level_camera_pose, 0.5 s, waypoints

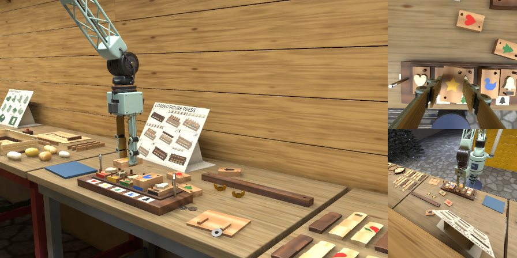R -247 340 1358, 1 100 -1, 67 -1 -74, 55. Base. Camera 1306, 0 17 98, 100 1 0
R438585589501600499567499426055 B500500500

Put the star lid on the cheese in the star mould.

R431588593500600500575500433045
